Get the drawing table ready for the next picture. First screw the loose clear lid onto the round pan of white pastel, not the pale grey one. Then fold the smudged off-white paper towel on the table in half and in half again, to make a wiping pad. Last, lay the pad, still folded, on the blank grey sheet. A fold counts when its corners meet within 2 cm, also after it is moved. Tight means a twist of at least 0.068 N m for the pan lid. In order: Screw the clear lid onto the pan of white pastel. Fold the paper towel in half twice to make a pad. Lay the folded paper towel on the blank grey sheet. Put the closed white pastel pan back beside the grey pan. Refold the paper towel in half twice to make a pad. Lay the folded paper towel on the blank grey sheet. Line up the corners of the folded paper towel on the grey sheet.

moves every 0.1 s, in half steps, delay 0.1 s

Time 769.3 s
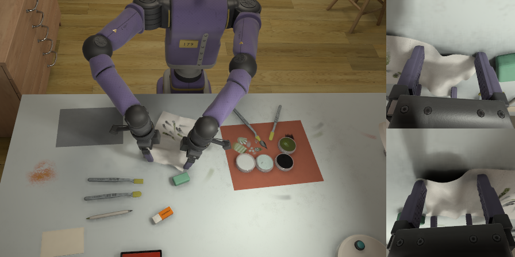C557 R491740383522598498506501600060e450675428 L519740378479598501495500400060e556681426

hold
R497490506 L503490506498500500503
R497476508500500502503 L503478508
R501460508 L503462510
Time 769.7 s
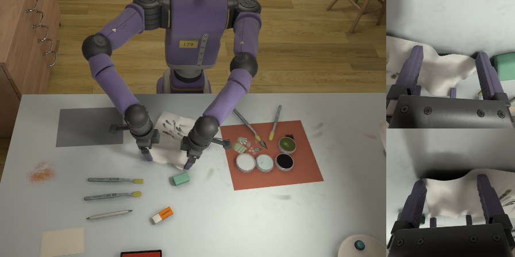C557 R490737383521598498506500600061e449673429 L519738378479598500495499400063e557679426

R503454512500502502500e504474502 L503454512500502498500e500490498
R504462524501506508500 L502460524499506492500e504474502
R507474537503512516505 L505472535497512486505e502458504
R510482547504518520500 L506480545498518482500e502464502
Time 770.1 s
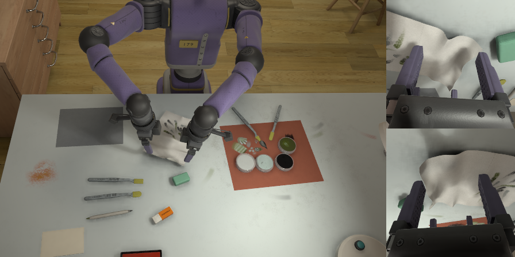C557 R491730388515599498511500599068e449667430 L519730382485599500490498401068e560671427

R512486549504520522500 L506486549498520478500
R509490541504516518500 L505490541498516480500
R505494531503510512500 L503492530499512486500
R504496518501506506500 L503496516
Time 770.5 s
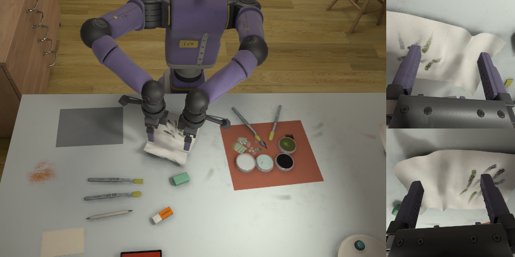C557 R493727396501600500523500597068e451662431 L520727390499600499477499403068e560664428

L503498506
hold
hold
R502506504500502500500 L500506504500504500500
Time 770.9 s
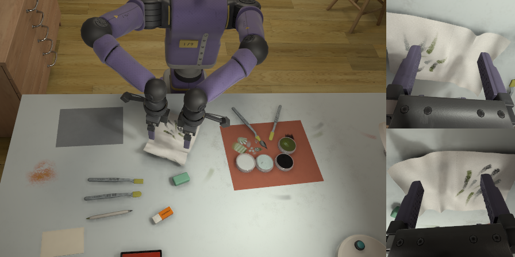C557 R493727397500600500524500597068e451661430 L520727390500600500477500403068e560664428

R503512506500506500500 L498514504500506500500
R505522508500510500500 L496522504500510500500
R507530509500512502500 L496530504500512500500
R507534509500510500500 L498534502500510500500
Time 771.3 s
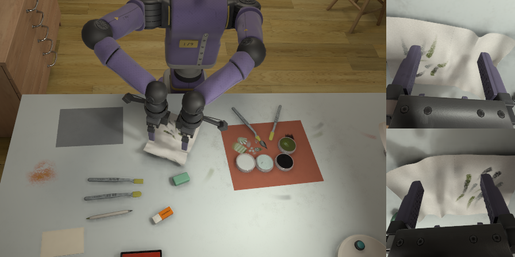C557 R494732398500600500531500595068e452663429 L519732390500600500470500405068e558668427

R503534508500506500500 L502534502500508500500
R499528506 L504530502
R500522504 L504524502
R500516504 L504514502
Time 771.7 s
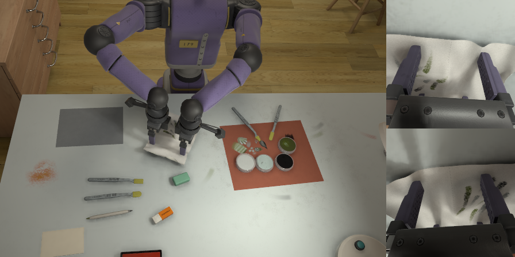C557 R494739399500600500533500594068e453666428 L519739390500600500466500406068e557672426

R500510504 L504508502
L504504504
hold
hold
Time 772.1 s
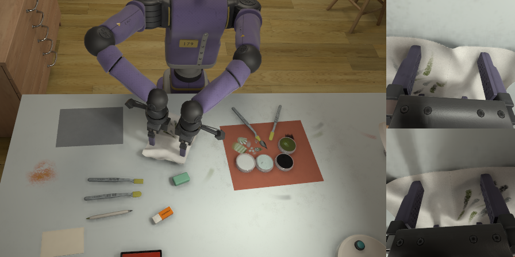C557 R494740399500600500533500594068e453667428 L519740390500600500466500406068e557673426

hold
hold
R500504502500502500490 L504502504500500500490
R500504502500502500490 L504502502500500500490
R498504502500500500490 L504502502500500500490
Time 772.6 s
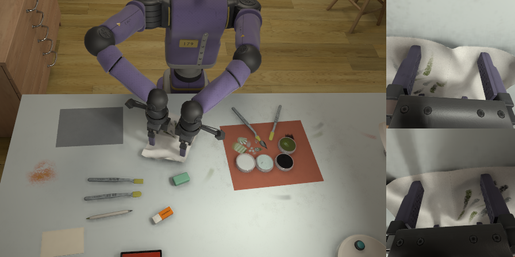C557 R494740399500600500534500594067e453667428 L519740390500600500466500406068e557673426

hold
R500504504
R500504504500500502491 L504502502500498500492
hold
